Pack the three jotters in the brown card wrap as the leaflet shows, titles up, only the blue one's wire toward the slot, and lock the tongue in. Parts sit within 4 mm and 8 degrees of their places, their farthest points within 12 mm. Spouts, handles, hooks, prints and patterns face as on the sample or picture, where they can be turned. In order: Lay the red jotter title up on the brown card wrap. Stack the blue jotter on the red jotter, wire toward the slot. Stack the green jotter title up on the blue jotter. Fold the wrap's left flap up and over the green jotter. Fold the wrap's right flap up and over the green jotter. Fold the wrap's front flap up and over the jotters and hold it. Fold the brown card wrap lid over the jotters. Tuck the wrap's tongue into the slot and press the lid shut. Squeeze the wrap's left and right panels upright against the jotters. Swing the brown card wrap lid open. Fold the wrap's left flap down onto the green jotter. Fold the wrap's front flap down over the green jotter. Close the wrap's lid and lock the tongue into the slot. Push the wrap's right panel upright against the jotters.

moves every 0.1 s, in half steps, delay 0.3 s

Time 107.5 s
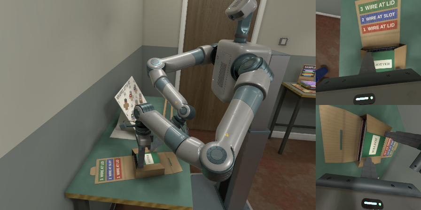C525 R500657451439579492424439476000e502571523 L490659420496600493477506597000e555602367

L497500525508500503517
L497500529
L497500529502500501516
L497500529
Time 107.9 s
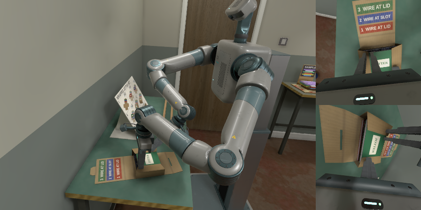C525 R500657451439579492424439476000e502572524 L489658422493600505477494597030e558602365

L497500529503500499516
L497500529
L497500529503500499516
L497500529
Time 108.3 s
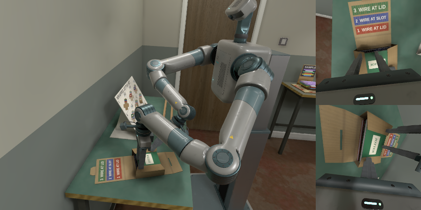C525 R500657451439579492424439476000e502572524 L488658426493600505477493597063e555603368

L498500528502500501516
L498500520
L501502513500500500500
L502506508496500499500
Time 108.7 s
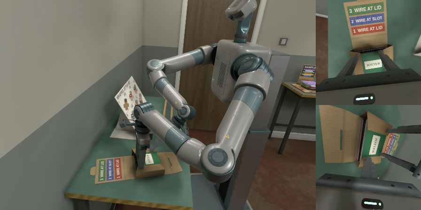C525 R500657451439579492424439476000e503572524 L487658430493600506477493597096e553605370

L501510506491500499500
L501516506489500498500
L502520504491500499500
L502518504
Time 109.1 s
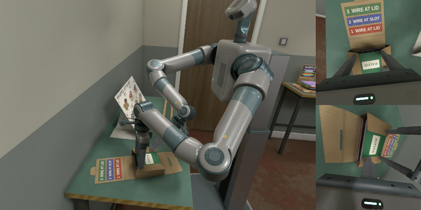C525 R500657451439579492424439476000e503572524 L487658432493600503477495597099e551605372

L502516504500500500500
hold
hold
R509488508495500494500
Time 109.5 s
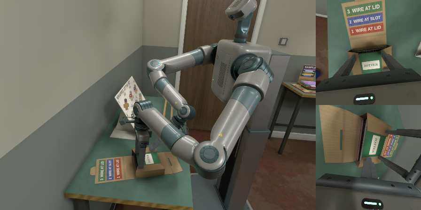C525 R500657451439579492424439476000e503572524 L487659432494600498477501597098e549605374

R520472514489500488500
R541466518483498476500
R558470518481496468500
R572484515481494460500
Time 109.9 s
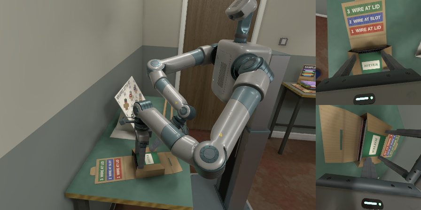C525 R501657451440579491424440477000e502572526 L487659432495600498477501597098e549605374

R580498511483492457500
R585504507485492455500
R588508507486490454500e491526562
R588508507486490454500
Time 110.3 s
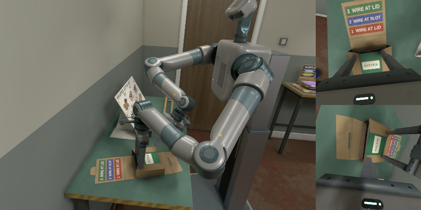C525 R510653454455587482415452481000e498572537 L487659432495600498477501597098e549605374

R586510508486490454500
R584522509487492455500
R578536510491494457500
R564554510495496465500
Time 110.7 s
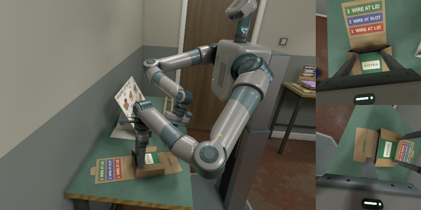C525 R523654455479594474406473479000e497577546 L487659432495600498477501597098e549606374

R545564509500498471500
R527560506
R508548503501500488500
R493528500
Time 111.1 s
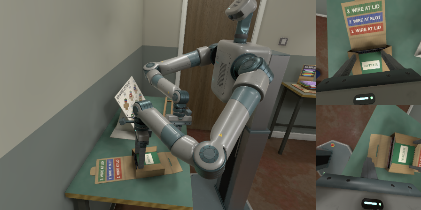C525 R535660456501595469403493476000e498586553 L487659432495600498477501597098e549606374

R482514498
hold
hold
hold
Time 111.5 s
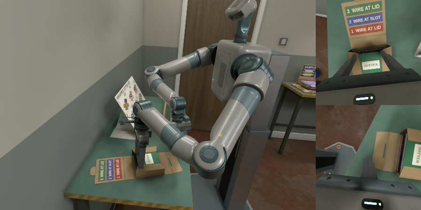C525 R537668457508595470403500476000e500590554 L487659432495600498477501597098e549606374

hold
R496490499
R496482499
R504482501
